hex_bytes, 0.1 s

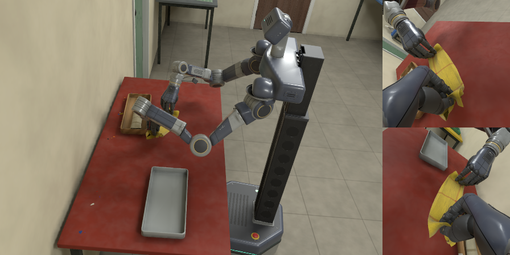R -22 1020 1491, 0 100 -1, -36 -1 -93, 2, tips 11 35 125, 20 50 125, 4 52 127, -13 48 122, -28 49 109. L -92 1020 1313, 0 100 0, -36 0 -93, 1, tips 15 -35 125, 22 -51 126, 3 -52 126, -13 -47 122, -27 -49 109. Base. Camera 1135, 5 60 80, 100 -8 0

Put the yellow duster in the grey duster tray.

8048067FF8077FE800FFF8008008008008008008008008008008008008008008008038068008077FE800FFF8008008008008008008008008008008008008008008007E093E874
